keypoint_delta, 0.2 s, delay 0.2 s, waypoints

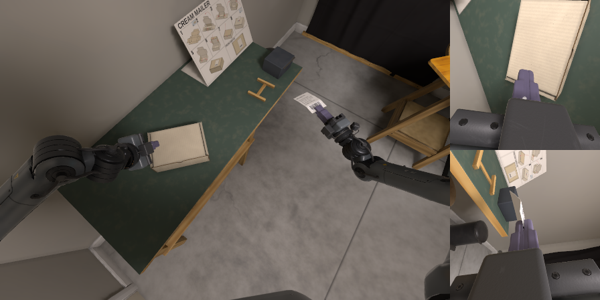R 382 632 435, -48 4 88, -2 -100 3, 0. L -242 566 248, 16 80 58, 24 54 -81, 0. Base. Head -8 68. Camera 766, 0 93 37, 100 0 0

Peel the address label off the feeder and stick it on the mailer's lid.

R500499500502496501502505501 L501500500500500501500500501 B466595434 E503500
